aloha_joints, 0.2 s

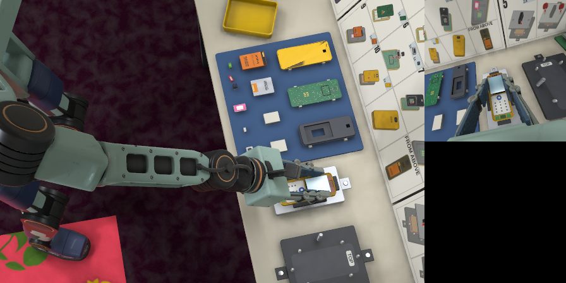R joints 45 72 42 89 -137 2 -105, 729 -80 869, 66 26 -71, 37 -93 1, 35. Torso joints 439. Camera 654 -508 2194, -10 34 -94, 98 18 -4
[0.789, 1.261, 0.739, 1.547, -2.388, 0.044, -1.828, 0.26, 0.439]

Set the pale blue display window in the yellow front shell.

[0.807, 1.279, 0.763, 1.553, -2.403, 0.059, -1.839, 0.23, 0.439]
